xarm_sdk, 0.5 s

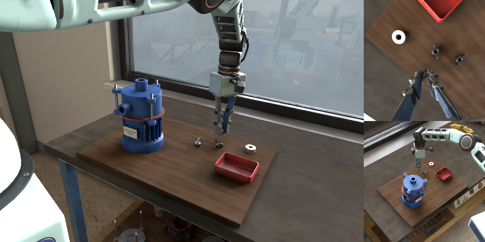R 684 167 52, 0 1 -100, -97 26 0, 16. Base. Camera 58 -273 423, 64 64 -42, 72 -69 4
arm.set_servo_cartesian([684.0, 166.9, 52.0, 180.0, 0.5, -105.0])
arm.set_gripper_position(97)
base.move(0.0, 0.0, 0.0)

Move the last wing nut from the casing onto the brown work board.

arm.set_servo_cartesian([684.4, 166.7, 33.0, 180.4, 0.5, -105.1])
arm.set_gripper_position(47)
base.move(0.1, 0.0, 0.0)
